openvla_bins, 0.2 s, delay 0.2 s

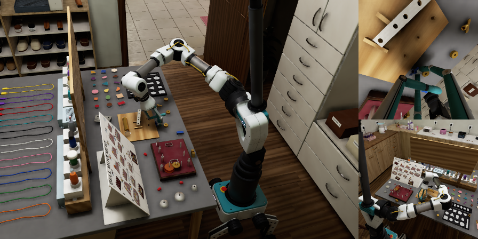R -113 24 1758, 33 66 67, 87 -49 6, 36, tips 0 53 154, 10 3 199, -9 3 199. Base. Camera 1228, 6 -74 -67

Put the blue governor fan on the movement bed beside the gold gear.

132 119 136 108 92 157 31 128 128 128 128 128 128 128 128 128 128 128 128
